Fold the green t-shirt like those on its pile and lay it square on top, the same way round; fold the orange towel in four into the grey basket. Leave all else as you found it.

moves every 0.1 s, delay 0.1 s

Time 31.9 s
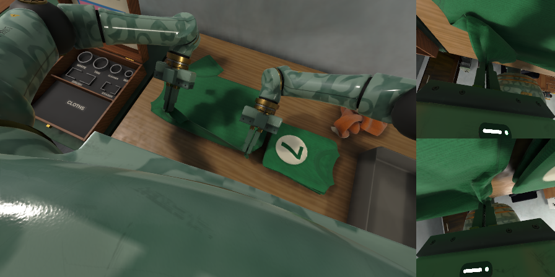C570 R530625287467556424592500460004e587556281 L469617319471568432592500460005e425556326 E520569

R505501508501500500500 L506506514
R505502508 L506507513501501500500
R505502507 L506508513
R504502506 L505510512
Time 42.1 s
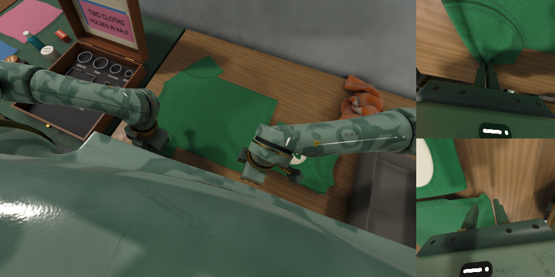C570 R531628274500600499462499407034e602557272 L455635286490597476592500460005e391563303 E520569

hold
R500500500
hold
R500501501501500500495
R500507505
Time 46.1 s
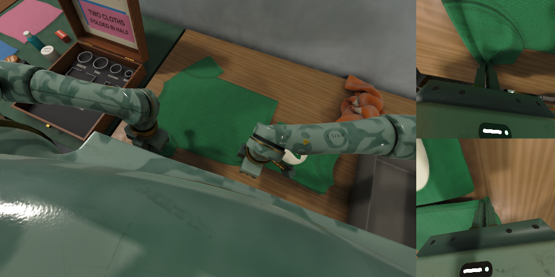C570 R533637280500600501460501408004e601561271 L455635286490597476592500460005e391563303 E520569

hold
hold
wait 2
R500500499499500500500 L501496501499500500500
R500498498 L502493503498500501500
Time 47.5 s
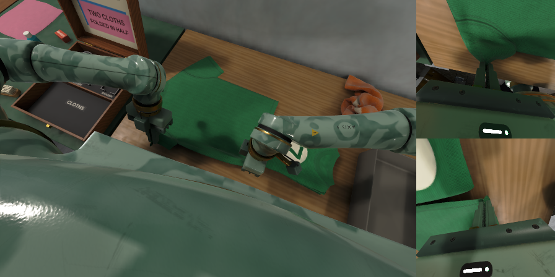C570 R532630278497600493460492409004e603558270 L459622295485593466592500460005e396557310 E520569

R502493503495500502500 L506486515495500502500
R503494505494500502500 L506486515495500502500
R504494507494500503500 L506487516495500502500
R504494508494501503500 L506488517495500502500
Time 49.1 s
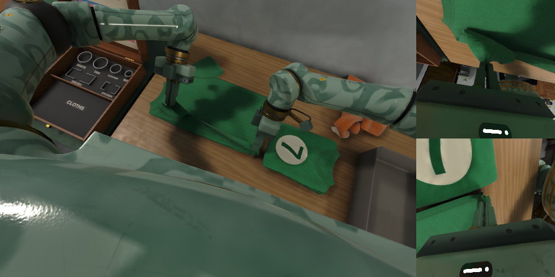C570 R538628291481587455465451420004e602557272 L470619326474575439592500460005e424555326 E520569

R502504505496501502500 L505513513497501501500
R502505505496500502500 L505514513498500501500
R502505504496500501500 L504514511498500501500
R502505503497500501500 L503513509499500501500
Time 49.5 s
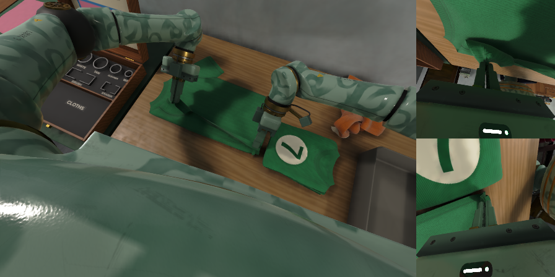C570 R539630293478583450466445424004e599558273 L472625332472572436592500460005e433559326 E520569

R501504502498500501500 L503511507499500501500
R501502501 L502508504
R501501500499500500500 L501504502
hold
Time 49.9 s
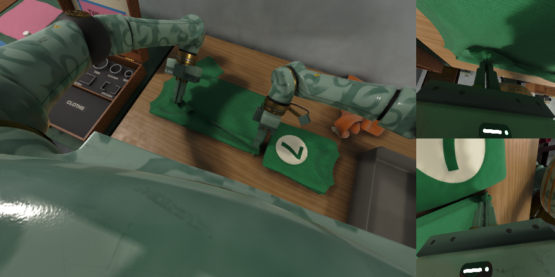C570 R540631294477582447467443425004e598559274 L473629334472571435592500460005e438561326 E520569

hold
hold
R500500500500500500503 L499501499500500500505
R500500500500500500506 L500501500500500500509
L500501500
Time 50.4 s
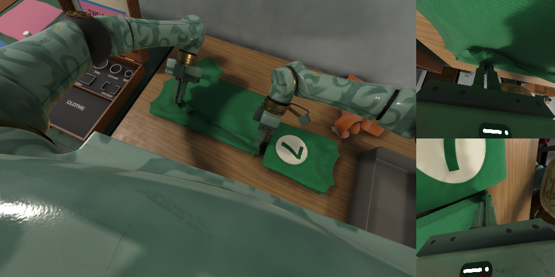C570 R540631294477582447467442425009e598559274 L473629334472571435592500460014e438562326 E520569

R500500500501500500507 L500501500500500500510
R500500501 L500501500
R501500502500500500503 L500500500500500500508
R502500503 L500500500
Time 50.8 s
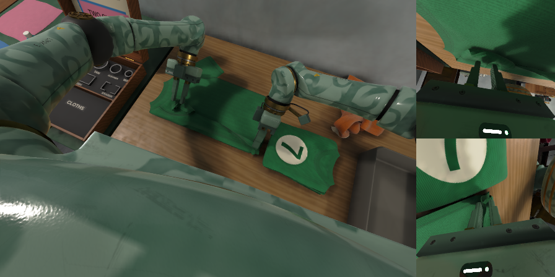C570 R540632294477582448467443425019e598559274 L473630334472571435592500460032e439562326 E520569

R502499503501500500503 L501500501501500499507
R502498505502500500500 L501498501502500499500
R503498508502500499500 L501495502502500499505
R504497509503499499500 L501494503502500499500e496499500
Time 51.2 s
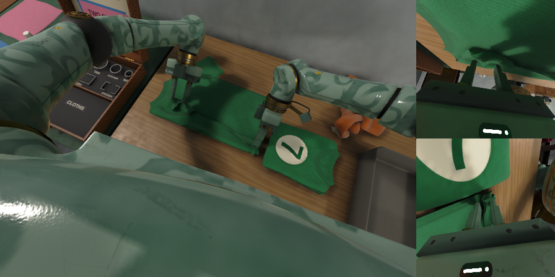C570 R541631297477583449467444424022e597558274 L473629335472572437592500460044e438561326 E520569

R505496510503500499504 L502493504503500499500e494499499
R505494511505500498500 L502491504506500498500
R504492511507500497500 L503489505509500496500
R504489510508500496500 L503487507510500495500
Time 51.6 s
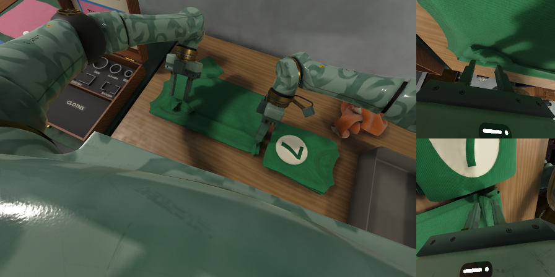C570 R543629302480587455465451420026e598555275 L474625337475579443592500460044e433560326 E520569

R505486511508500496503 L503485508511500495500
R505483512509500496500 L505483510512500495500
R505482512509500496500 L506482512513500495500
R505482512509500496500 L506483513512500494500
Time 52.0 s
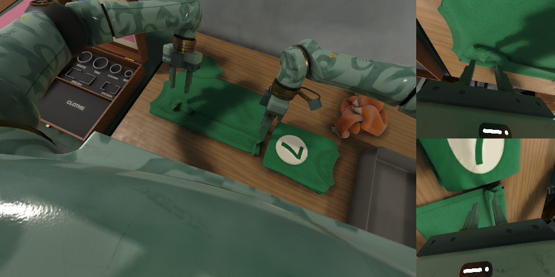C570 R545622307486593467463464414029e601549275 L476618342481589459592500460044e426556326 E520569

R506484513509500496500 L506485514512500494500
R506489514509500496500 L507489516512500495500
R506493515509500496500 L508493517512500495500
R507497515508500497500 L509497518512500495500
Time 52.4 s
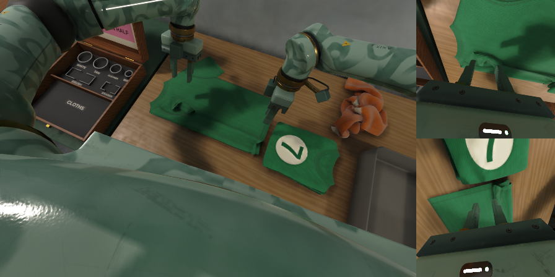C570 R548617313491598480461479410029e602545275 L479613349489596475592500460044e423554326 E520569

R507499516507500497500 L509500520512500495500
R508500517506500497500 L511502522511500495500
R508501518506500497500 L513503525511500495500
R508503519506500498500 L514504528511500495500
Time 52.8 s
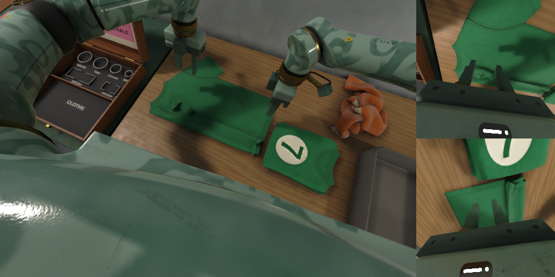C570 R551617321495599490460489409029e602543276 L484614359497600492592500460044e424556325 E520569

R509504519505500498500 L515505529511500495500
R508505518505500497500 L514507528511500495500
R507505516505500497500 L513507527510500496500
R506505513504500498500 L511507521508500497500
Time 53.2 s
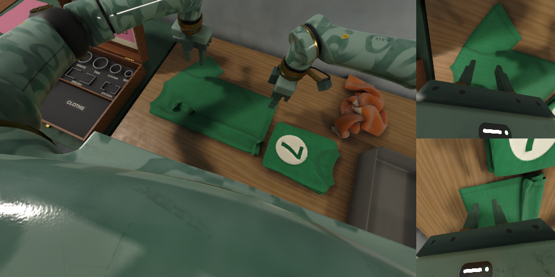C570 R555619329499600497460497408029e600544277 L490617371503600507592500460044e429559325 E520569

R505504510503500499500 L508505515506500497500
L504503508
R500499501501500500500
hold
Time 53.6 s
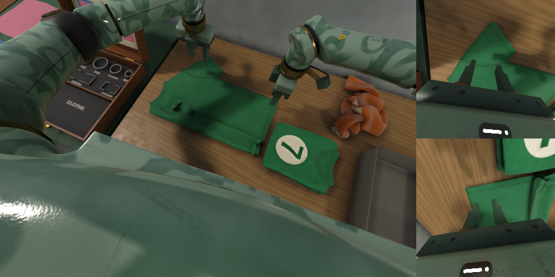C570 R556620331500600500460500408029e599545277 L493618375506599512592500460044e431560325 E520569

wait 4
L500499499
hold
hold
R501502501 L501502502501500500500
R502506502 L504506506502500500500
R504509504 L507510510503500499500
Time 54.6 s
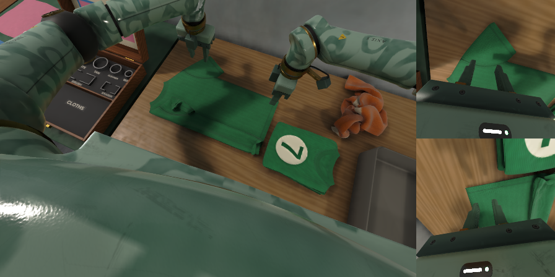C570 R556621332500600500460500408029e599545277 L493619376506599513592500460044e432561325 E520569

R505510505 L509513513504500498497
R506512506 L510515514505500498500
R507514506 L511516516506500498500
R507513507 L511516516505500498500
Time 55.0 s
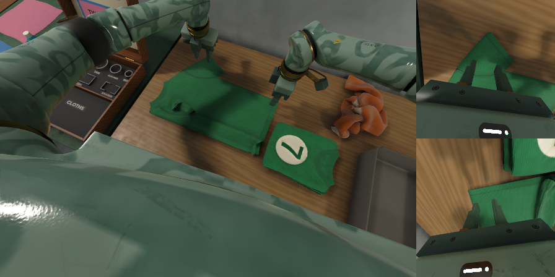C570 R559626334500600500460500408029e597548278 L497625382508598519592500460041e439564325 E520569

R506512506 L510514514505500498500
R504509505 L507511511504500499500
R503506503 L505507507503500499500
L503503503
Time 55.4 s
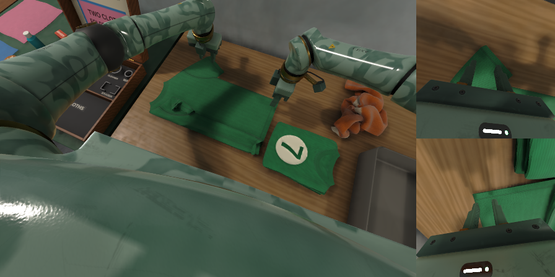C570 R561631337500600500460500408029e595551278 L501631388510596524592501460041e445566324 E520569

hold
L500500500
hold
hold
R501504500 L501503501501499499500
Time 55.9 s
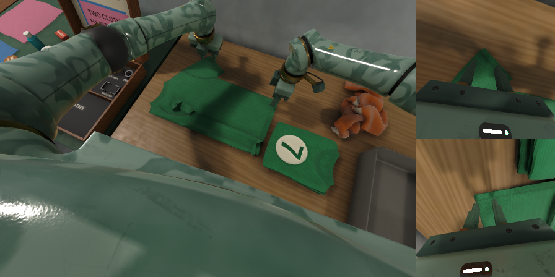C570 R561632337500600500460500408029e595551278 L501632388510596525592501460041e445566324 E520569

R502508500 L503507503
R503510500500499500500 L504509504501500499500
R503509500 L503507505
L501504503
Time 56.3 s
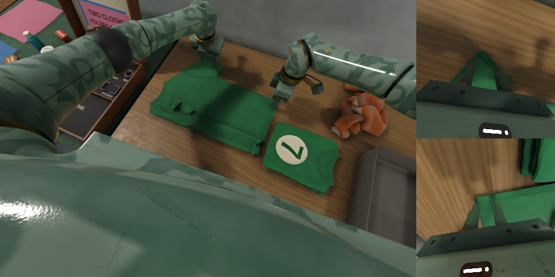C570 R562635337500600500460500408029e594554278 L503635390512596526592500460041e448567323 E520569

R500501499
R500499499500500499497 L500499499501500500497
L500499499501500500509
R500499500500500500500 L499500500500500500500
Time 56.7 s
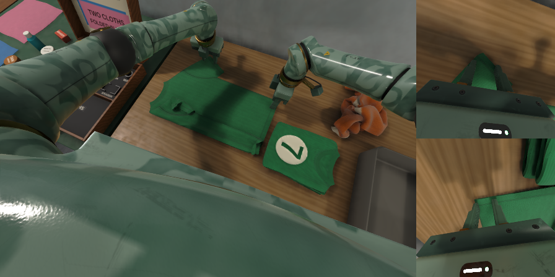C570 R562636337500600500461500408026e594554278 L503635390512595527592500460038e448567323 E520569

R500500500
hold
hold
L500499499
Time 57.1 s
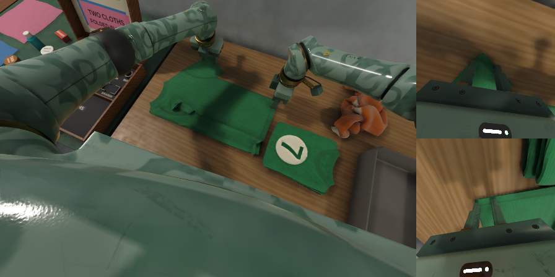C570 R562636337500600500461500408026e594554278 L503635391512596527592500460040e449567323 E520569

R500499499500500500503
hold
R500500500 L500500500
R500502500 L500501500
L501502500
R500502499 L500502500
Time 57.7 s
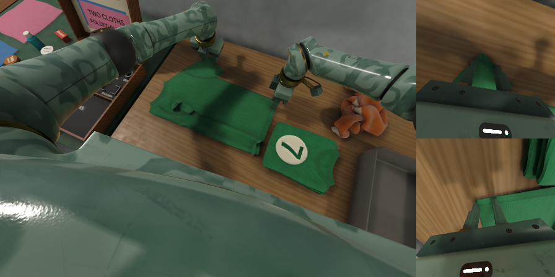C570 R563637337500600500460500408029e593554278 L503636391512596527592500460040e449567323 E520569

R500503500500500500497 L500503500
R500504500
hold
R500503500
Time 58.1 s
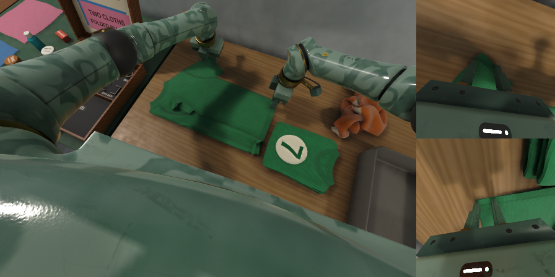C570 R562637338500600500461500408026e593555279 L503636391512595527592500460040e450567324 E520569

hold
hold
R500502500
R500502500500500500503
hold
hold
R500503500
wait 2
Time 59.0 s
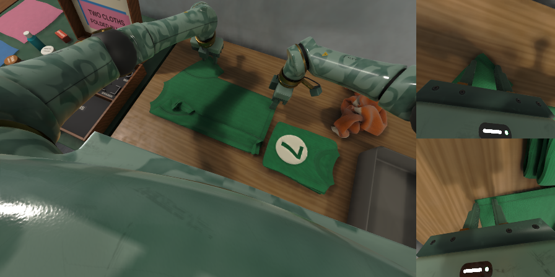C570 R562637338500600500461500408029e593554279 L503636391512596527592500460040e450567324 E520569

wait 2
R500503499500500500494 L500503500500500500492
hold
R500502498500501500496 L500503500500500500495
hold
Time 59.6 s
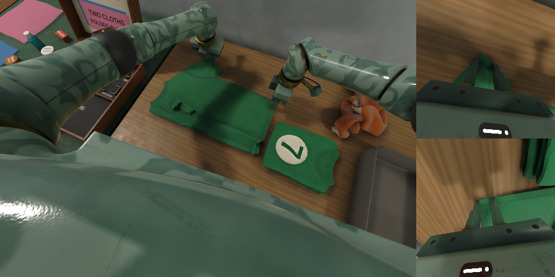C570 R562637337500600500460500408019e593554279 L503636391512595527592500461028e450567324 E520569

R500503498501500500496 L500503500500500500493
R499503497
R499503498500500500496 L500503500500500501495
R499503498
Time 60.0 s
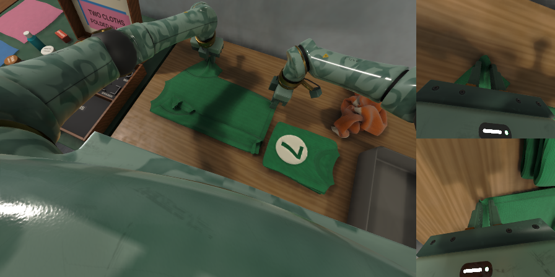C570 R562637336500600500460500408011e594554278 L503636391512595528592500461016e450567324 E520569

R500503498500500500497 L500504500500500500494
R499503497
R499503498500500500497 L499503499499500500497
R499503498
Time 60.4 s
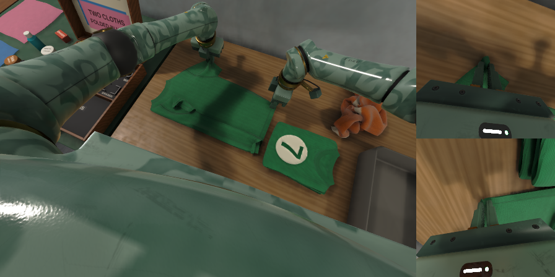C570 R562637336500600501460501408005e595554278 L503636391512595527592500461006e450567324 E520569

R500503497 L499503500500501500495
R499503497 L499504500
L499504500500500501500
R500503498499500500500
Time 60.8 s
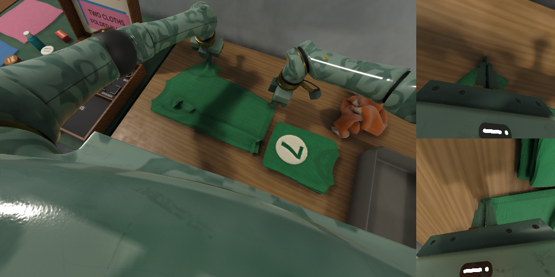C570 R561637335500600501460501408005e595554278 L503636391512595527592500460003e450567324 E520569

L499503500
hold
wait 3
R500502499 L499500498501500500500
R500500499500500500500 L498495496
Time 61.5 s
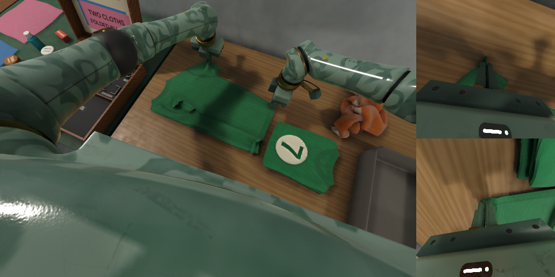C570 R561637335500600500461500408005e595554278 L503636391512595527592500460003e449568323 E520569

R500498498501500499500 L497489494502500499500
R500496498502501499500 L496483493503500499500
R499494499502501499500 L494481491503500499500
R499493499502500499500 L494480489503500498500
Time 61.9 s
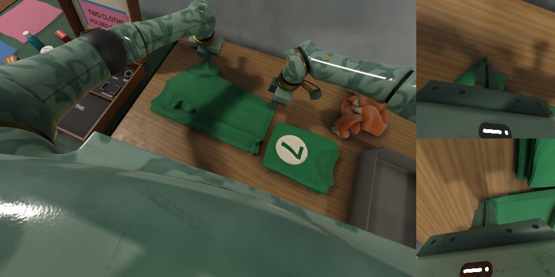C570 R561636334501600502460502408005e596553277 L502631388513594531592500461003e440567323 E520569

R499493498502500499500 L494481487504501498500
R499493498503500500500 L493482487504501499500
R499494498503500499500 L493483487503500499500
R499494498504500498500 L493484486503500498500
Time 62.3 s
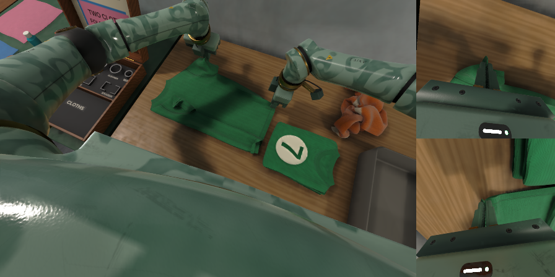C570 R561633334502600506460506409005e599551276 L499623383515592536592501460003e429566323 E520569

R499494497505500498500 L493485484504500498500
R498494495505500498500 L492485483504500498500
R498495494505500497500 L491485482504500498500
R497495494506500497500 L491486482504500498500
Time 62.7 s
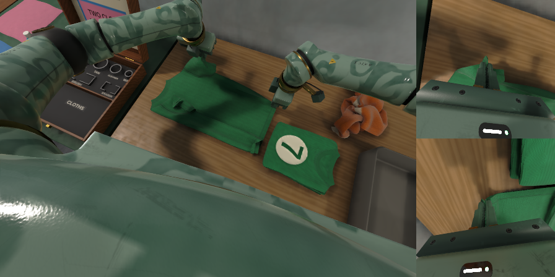C570 R560630332506599513460514409005e602549275 L496616376518589542592500460003e419565320 E520569

R497495494506500497500 L491487481505500498500
R497496493506500498500 L491490481505500498500
R497497493506500498500 L490494481504500499500
R498498493506500497500 L490497481504500498500
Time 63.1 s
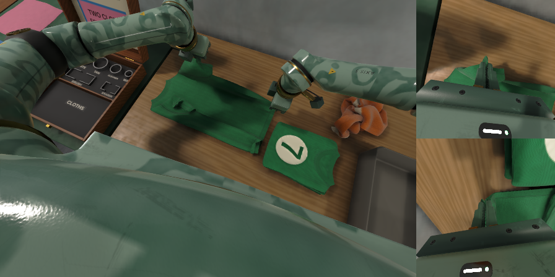C570 R559629330509597522461524411005e604548273 L492611368521585548592500460003e410564317 E520569

R498500493507500496500 L490501480505500498500
R497500493507500497500 L490504480505500498500
R496501493507500497500 L490507480505500498500e484501489
R496502493508500497500 L490509480505500498500
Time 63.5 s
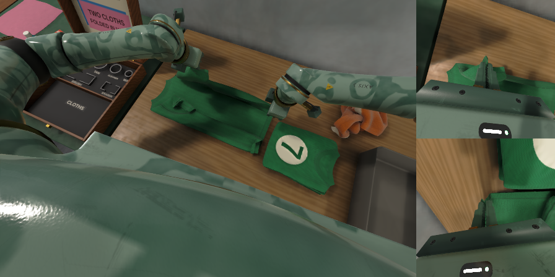C570 R558628327514594532463535414005e605548272 L487612359523581554592500460003e403565312 E520569

R497502493508500497500 L490511480505500498500
R497501493507500497500 L490512481505500498500
R496502494507500497500e493492507 L491512482505501498500
R497503494506500497500e488482513 L492512483504501498500
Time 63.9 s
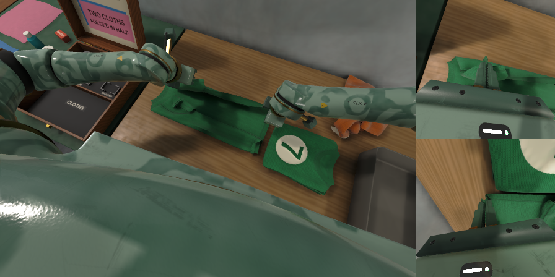C570 R557629324518589542464546419005e604548273 L483617351526575560592500460003e397567306 E520569

R497502495505500497500e484476517 L491514484504500498500
R498503495504500498500e480475518 L492516485504500499500
R498503495504500498500e477475517 L493516487504500499500
R500502496503501498500e476477515 L495515489503500499500
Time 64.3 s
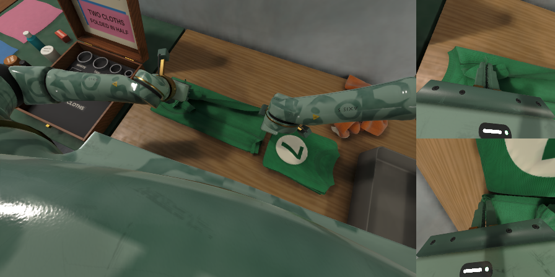C570 R555631322521584549466554423005e596538280 L480623344528571565592500460003e393569300 E520569

R500502497503501499500e479482512 L496513491502500499500
R500502498502500499500e482488509 L497509494502500499500
Re490493505 L498504497
L499501498
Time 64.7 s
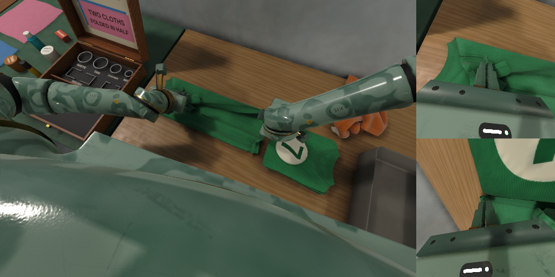C570 R555632321523582552467557425005e589532284 L478628341529568567592500460003e392571298 E520569

hold
hold
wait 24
R500500499500500500506 L500500500500500500510
R500500499500500500510 L500500500500500500507
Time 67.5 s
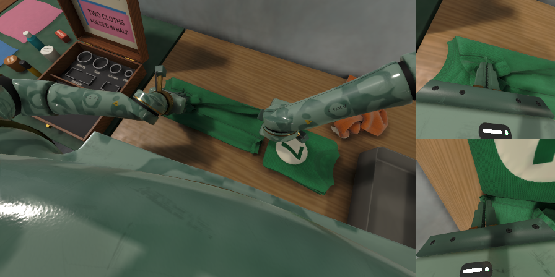C570 R555632321523582552467557425005e589532284 L478628341529568567592500460003e392571298 E520569

R500500499500500500503
R500499499499500501495 L499501499500500500514
R499499498
R499499497499500500506 L500500499500500500511
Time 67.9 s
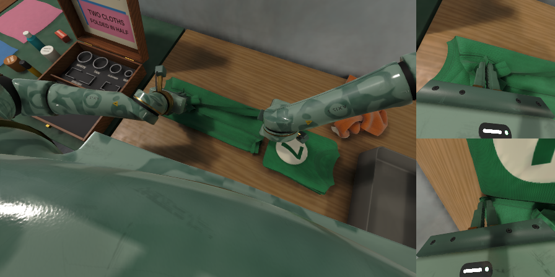C570 R555632321522583551467556424010e589532284 L478628341529568567592500460016e392571298 E520569

R499499497499500500500 L500500498
R498499497499500501503 L499500498500500500506
R498499496498500501500 L499499498499500501500
R498499494497500501503 L499498497499500501507
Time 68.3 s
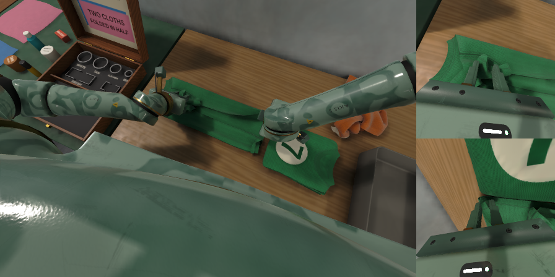C570 R554632319522584550466554423019e589531284 L478628340529568567592500460030e392571298 E520569

R497498493496500502500 L499496497499500501500
R497497492496500502500 L499495496498500501504
R496497490496500502500 L499494497498500501500
R496497490496500502504 L499494497498500501500
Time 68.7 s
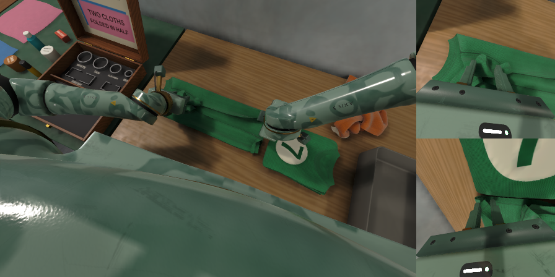C570 R553631316520587545465549420022e591530283 L477627339528571565592501460041e391570298 E520569

R496496492495497501500 L499493498496500501500
R496494493494494501500 L500492499494500502500
R495492493493491501500 L501490500493500503500
R495491493492488502500 L503489499492500504500
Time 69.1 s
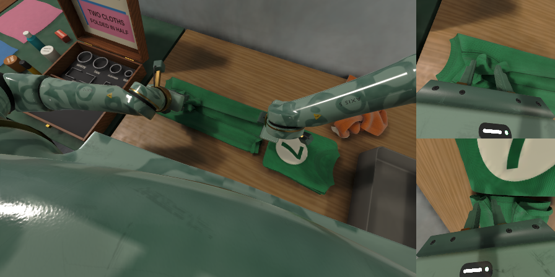C570 R551629313515591539469542414026e592526282 L477624338526576560592500460041e392568300 E520569

R495489493492487502500 L504487499492500504500
R495487494492488501503 L504487499491500503500
R494486494492488501500e508490494 L505486500491500503500
R494486494492488501500e513497492 L505486500492500504500
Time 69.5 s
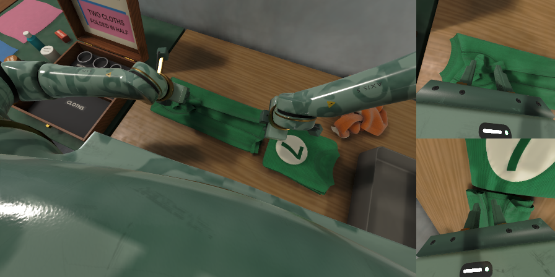C570 R549624310507595530486531406029e595520280 L478618338522584550592500460041e395566305 E520569

R495487494492487502500e512498492 L506487499492500504500
R495487494492487502500e510497493 L506488499491500504500
R494489495492487501500e505495496 L506490500491500504500
R494491495493486500503 L506492500491500504497
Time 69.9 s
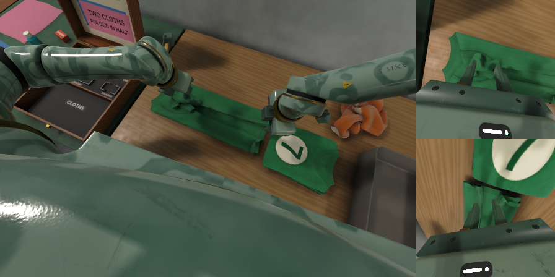C570 R547618307500598519504519402029e599519277 L481613338517591539591500460041e400564311 E520569

R495491495496484498500 L507494500491500504500
R495492494498483497500 L508495500492499504500
R494492494499482496500 L509495501492499504500
R494493495500482496500 L510495501491500503500
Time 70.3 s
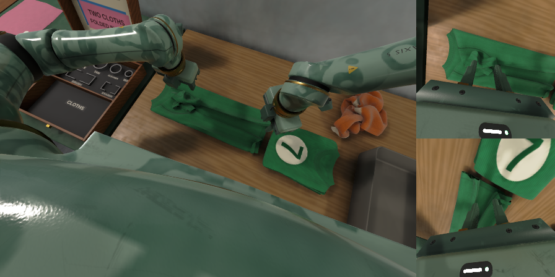C570 R544615305499599513528513405032e596514278 L484611338511596527592501460038e407562316 E520569

R495493495500482496500 L511495502491500503500
R495494495499482497500 L512495502492500504500
R495494495499482497500 L513496503492500504500
R494494495499481496500 L514496503492500504497
